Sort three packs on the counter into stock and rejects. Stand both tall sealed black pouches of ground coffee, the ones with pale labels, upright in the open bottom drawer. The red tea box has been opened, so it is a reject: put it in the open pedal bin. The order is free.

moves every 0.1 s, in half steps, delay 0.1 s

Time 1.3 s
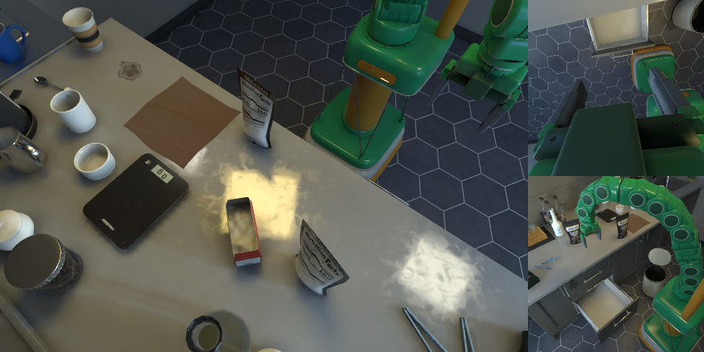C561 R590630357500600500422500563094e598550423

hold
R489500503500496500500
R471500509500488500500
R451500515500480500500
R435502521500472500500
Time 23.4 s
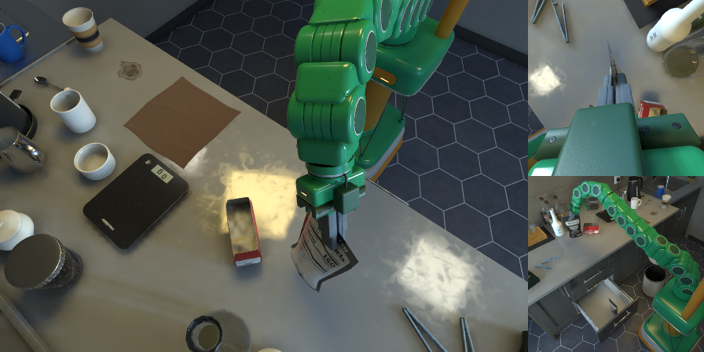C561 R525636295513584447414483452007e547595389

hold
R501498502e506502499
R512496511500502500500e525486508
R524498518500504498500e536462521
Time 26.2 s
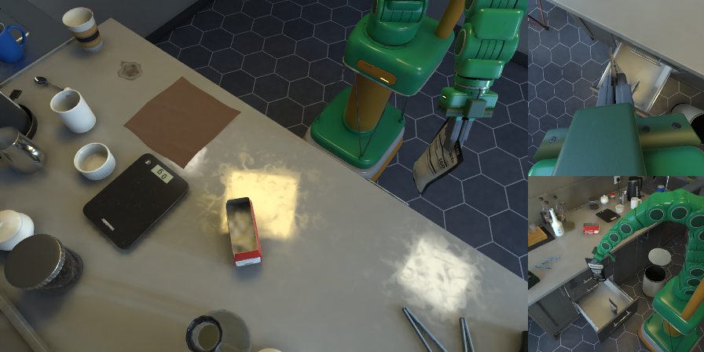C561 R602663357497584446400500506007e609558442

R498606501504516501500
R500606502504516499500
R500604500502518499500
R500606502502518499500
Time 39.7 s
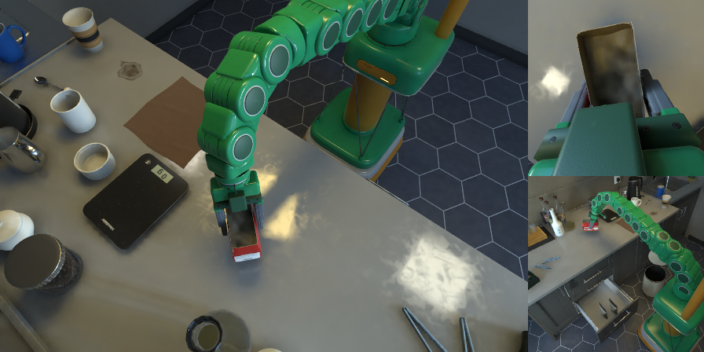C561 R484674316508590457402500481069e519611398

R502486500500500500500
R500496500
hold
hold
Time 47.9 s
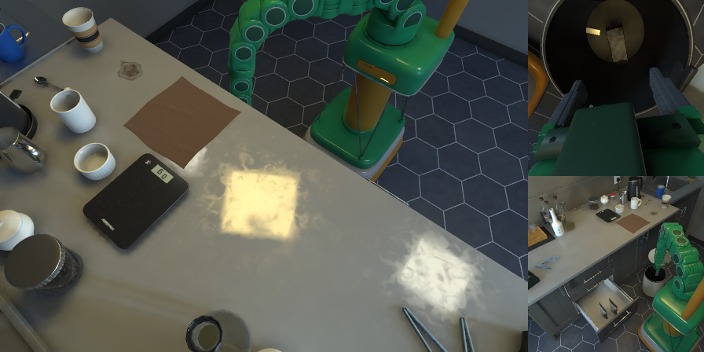C561 R470819477499600499402499481094e478685479

R498390501
R497388503e501390504
R500392500
R494400499
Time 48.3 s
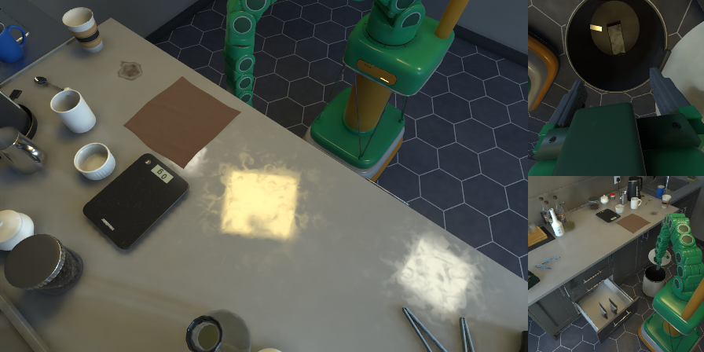C561 R471796477499600500402499481094e478661481

R499418498
R500440498
R500466500
R496484499
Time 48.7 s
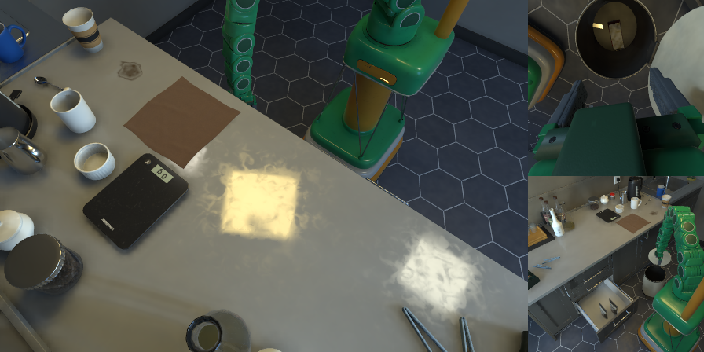C561 R471778477499600500402499481094e481644482

hold
hold
hold
hold
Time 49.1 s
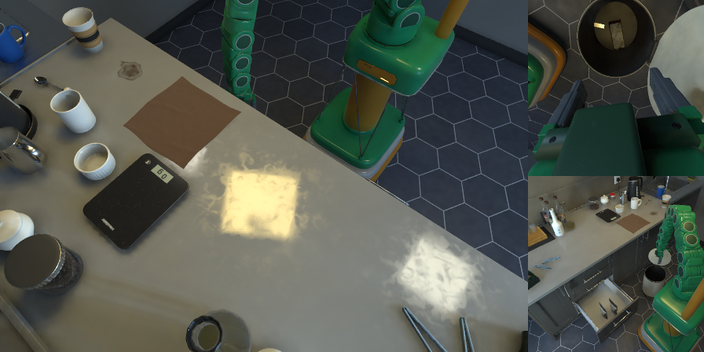C561 R470776477500600500402500481094e481642483

hold
hold
hold
hold
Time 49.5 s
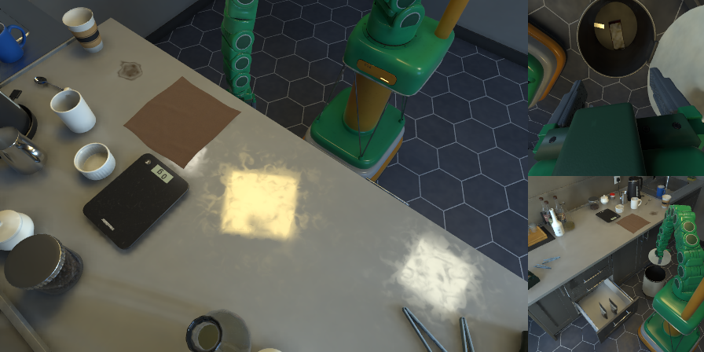C561 R470776477500600500402500481094e481642483

hold
hold
hold
hold
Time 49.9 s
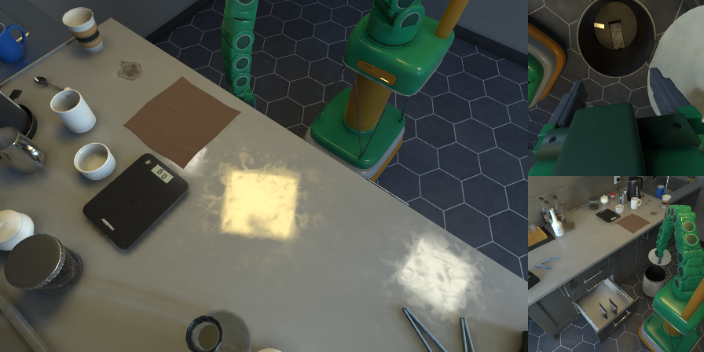C561 R470776477500600500402500481094e481642483

done
